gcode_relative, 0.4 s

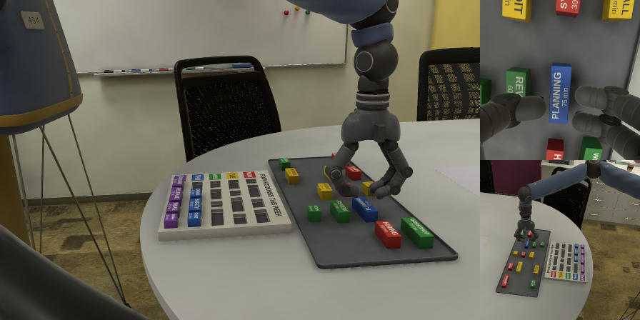R 913 -315 47, 0 1 -100, 99 13 0, 27, tips 0 -25 158, 15 24 160, -15 24 160. Base. Camera 691 -1073 359, -4 96 -29, 100 3 -3

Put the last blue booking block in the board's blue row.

G91 G1 X0.4 Y-1.7 Z-12.9 A0.0 B0.0 C0.0 S27.0
